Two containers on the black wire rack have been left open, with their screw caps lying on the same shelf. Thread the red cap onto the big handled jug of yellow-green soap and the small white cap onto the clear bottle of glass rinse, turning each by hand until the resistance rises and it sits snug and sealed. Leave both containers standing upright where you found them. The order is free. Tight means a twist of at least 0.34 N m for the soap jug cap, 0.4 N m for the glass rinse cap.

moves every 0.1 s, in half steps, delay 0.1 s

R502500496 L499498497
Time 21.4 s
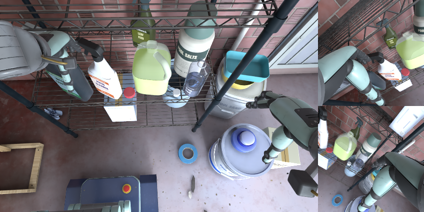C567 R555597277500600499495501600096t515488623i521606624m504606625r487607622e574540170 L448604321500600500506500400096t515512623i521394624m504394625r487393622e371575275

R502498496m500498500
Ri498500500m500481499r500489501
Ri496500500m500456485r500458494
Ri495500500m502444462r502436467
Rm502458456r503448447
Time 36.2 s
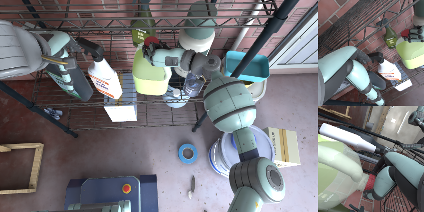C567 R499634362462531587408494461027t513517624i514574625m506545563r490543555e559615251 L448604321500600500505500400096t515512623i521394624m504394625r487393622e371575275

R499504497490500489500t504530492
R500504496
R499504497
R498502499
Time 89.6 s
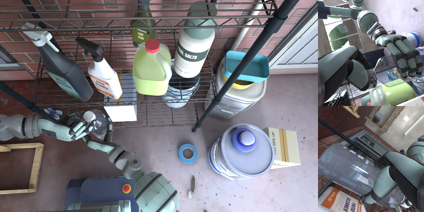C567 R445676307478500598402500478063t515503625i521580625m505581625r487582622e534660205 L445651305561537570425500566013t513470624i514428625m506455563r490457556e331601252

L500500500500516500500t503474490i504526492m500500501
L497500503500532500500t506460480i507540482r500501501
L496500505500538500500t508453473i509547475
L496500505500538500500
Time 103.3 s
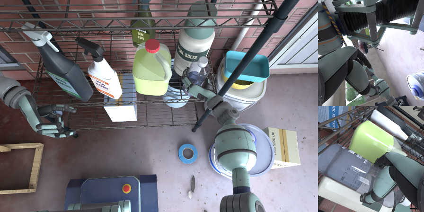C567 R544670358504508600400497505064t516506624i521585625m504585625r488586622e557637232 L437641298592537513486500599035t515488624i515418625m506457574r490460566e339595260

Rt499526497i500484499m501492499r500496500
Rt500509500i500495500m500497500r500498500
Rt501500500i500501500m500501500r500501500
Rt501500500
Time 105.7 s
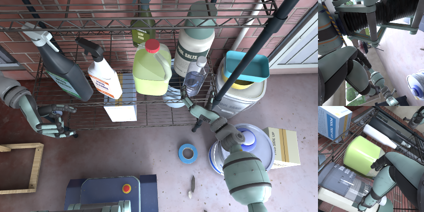C567 R542667333504509599400497505096t515490624i521602626m504603626r488604622e567635208 L437641298592537513486500599035t515488624i515418625m506457574r490460566e339595260

R498488451
R500492471
hold
hold
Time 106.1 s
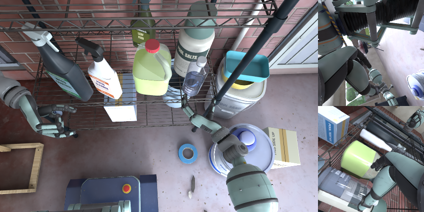C567 R542665325504509600400497505096t515490624i521602626m504603626r488604622e570633198 L437641298592537513486500599035t515488624i515418625m506457574r490460566e339595260

hold
hold
hold
hold
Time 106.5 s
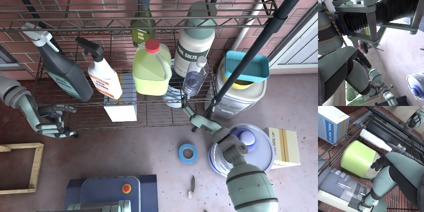C567 R542665325504509600400497505096t515490624i521602626m504603626r488604622e570634198 L437641298592537513486500599035t515488624i515418625m506457574r490460566e339595260

hold
hold
R500498496
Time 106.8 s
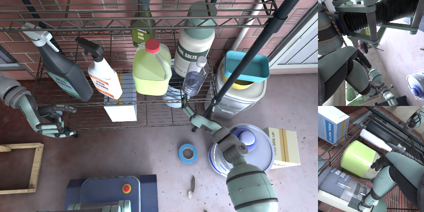C567 R542665325504509600400497505096t515490624i521602626m504603626r488604622e570634198 L437641298592537513486500599035t515488624i515418625m506457574r490460566e339595260

done
